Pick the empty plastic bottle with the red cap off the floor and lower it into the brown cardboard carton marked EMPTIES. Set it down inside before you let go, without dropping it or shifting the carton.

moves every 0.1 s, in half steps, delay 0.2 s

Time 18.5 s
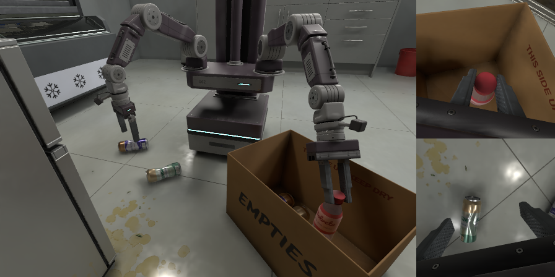C530 R405614450500600500431500573110e435502486 L573613344503579439400500495032e568521436

L499582501
L499558501
L499538501
L499518501
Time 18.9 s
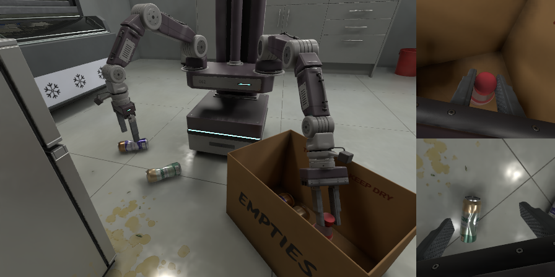C530 R405614450500600500431500573110e435502486 L573631344503579439400500495032e568536434

hold
hold
hold
hold
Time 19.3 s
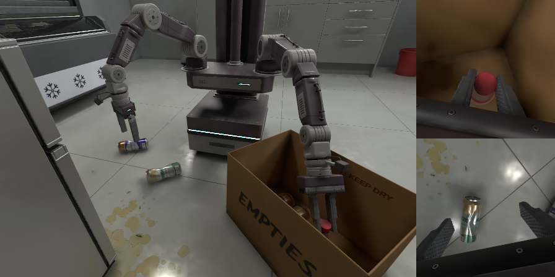C530 R405614450500600500431500573110e435502486 L572634344503579439400500495032e568539434

hold
L497498500
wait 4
L500500500
L500502500
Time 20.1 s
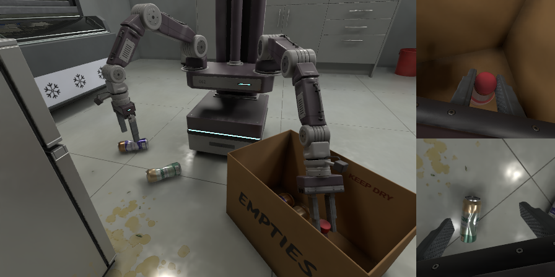C530 R405614450500600500431500573110e435502486 L572634344503579439400500495032e568539434

L501502501
L501502501
L501504501
L500498500
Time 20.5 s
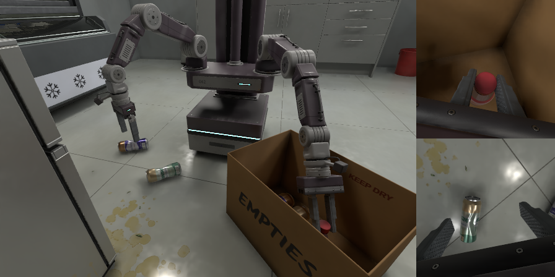C530 R405614450500600500431500573110e435502486 L572634344503579439400500495032e568539434

hold
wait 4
L501498501500500500540
L501498501500500500540
L501498501500500500540
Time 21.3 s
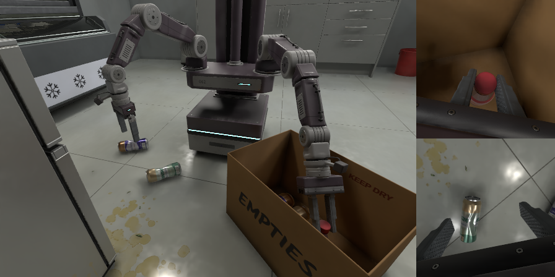C530 R405614450500600500431500573110e435502486 L572634344503579439400500495032e568539434

L500498500499500501517
hold
hold
hold
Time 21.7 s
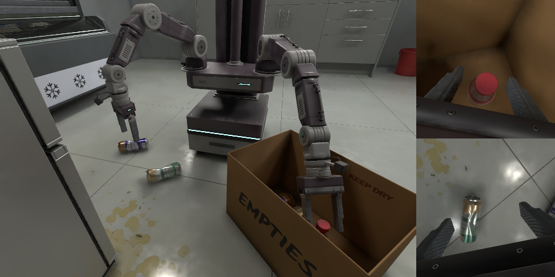C530 R405614450500600500431500573110e435502486 L572634344503579439400500495078e568539434

L500484503
L500464503
L500436508503500500500
L500414514507500498500
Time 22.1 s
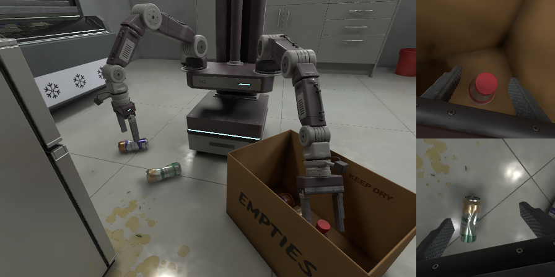C530 R405614450500600500431500573110e435502486 L572632344503579438400499495078e568536434

L499398521511500500500
L499396530516500501500
L498396537520500502500
L498396542521500501500
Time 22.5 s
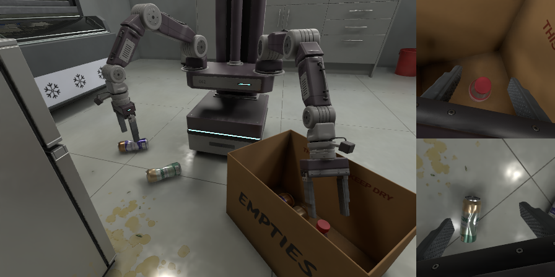C530 R405614450500600500431500573110e435502486 L572612348503583444400500495078e568516437

L498398548521500501500
L497402550521500501500
L500416544517500500500
L499436533511500500500
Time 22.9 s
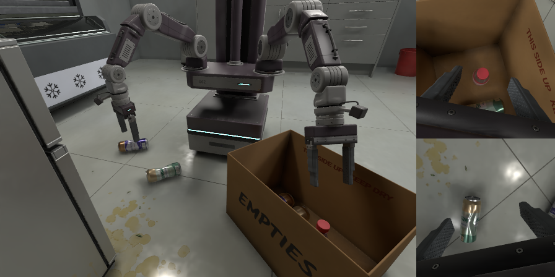C530 R405614450500600500431500573110e435502486 L571593356502589454400500495078e567500444

L499464521
L499486510
hold
hold
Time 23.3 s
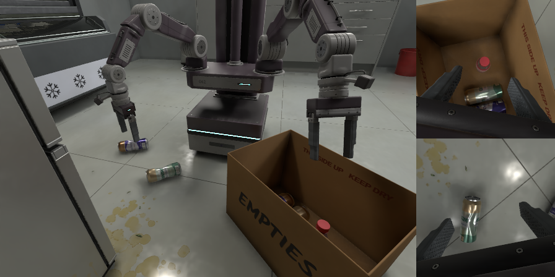C530 R405614450500600500431500573110e435502486 L571582362502592460400500495078e567494447

hold
hold
hold
hold
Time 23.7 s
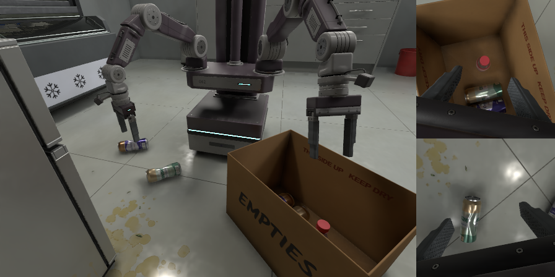C530 R405614450500600500431500573110e435502486 L571582362502592461400500495078e567494447

hold
hold
hold
hold
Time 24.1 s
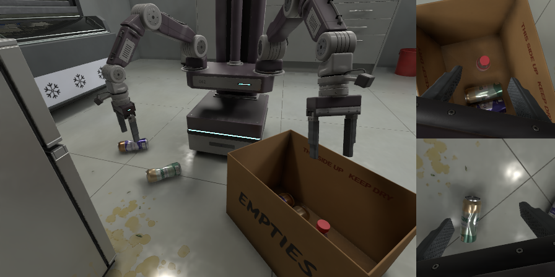C530 R405614450500600500431500573110e435502486 L571582362502592461400500495078e567495447

hold
hold
hold
hold
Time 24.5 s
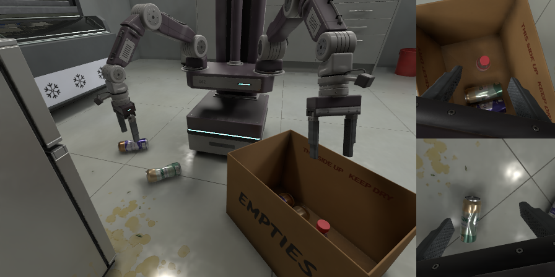C530 R405614450500600500431500573110e435502486 L571582362502592461400500495078e567495447

done
